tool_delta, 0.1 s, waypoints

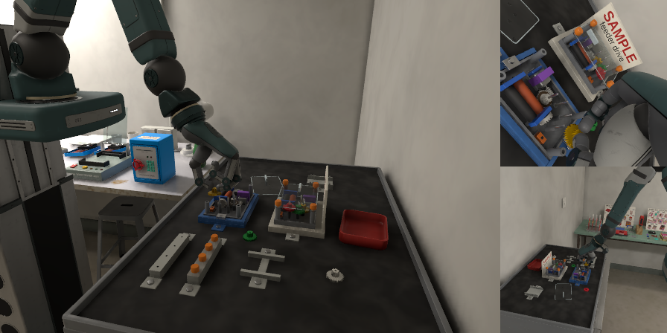R -67 255 567, -11 97 -21, 98 8 -16, 0, tips 17 36 106, 19 55 108, 7 45 63. Base. Camera 315, 0 33 94, 100 -1 0

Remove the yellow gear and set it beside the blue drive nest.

R477468525502501509500t501506497i501493496m500499500 B500500500
